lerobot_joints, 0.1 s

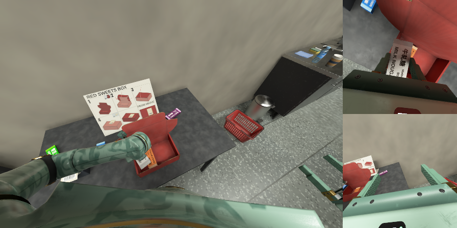R joints -43 21 51 108 -67 68 -107, 256 -478 1126, 92 38 -7, 38 -93 -2, 110. L joints 25 37 -67 126 75 -141 -11, 290 194 971, 20 27 -94, 72 -69 -4, 51. Torso joints 505. Base. Head 5 51. Camera 99 7 1537, 62 6 -78, 9 -100 0
{"right_j1.pos": -43.3, "right_j2.pos": 20.7, "right_j3.pos": 50.8, "right_j4.pos": 107.9, "right_j5.pos": -67.2, "right_j6.pos": 67.8, "right_j7.pos": -107.4, "right_grip.pos": 100, "left_j1.pos": 25.5, "left_j2.pos": 37.2, "left_j3.pos": -66.7, "left_j4.pos": 125.8, "left_j5.pos": 74.6, "left_j6.pos": -140.8, "left_j7.pos": -10.6, "left_grip.pos": 47, "t1.pos": 504.9, "forward.pos": 0.0, "left.pos": 0.0, "turn_left.pos": 0.0, "pan.pos": 5.4, "tilt.pos": 51.2}

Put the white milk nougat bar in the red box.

{"right_j1.pos": -43.3, "right_j2.pos": 20.7, "right_j3.pos": 50.8, "right_j4.pos": 107.9, "right_j5.pos": -67.2, "right_j6.pos": 67.9, "right_j7.pos": -107.4, "right_grip.pos": 100, "left_j1.pos": 28.7, "left_j2.pos": 29.3, "left_j3.pos": -71.5, "left_j4.pos": 116.3, "left_j5.pos": 62.7, "left_j6.pos": -132.5, "left_j7.pos": -21.8, "left_grip.pos": 38, "t1.pos": 505.0, "forward.pos": 0.0, "left.pos": 0.0, "turn_left.pos": 0.0, "pan.pos": 5.3, "tilt.pos": 51.2}
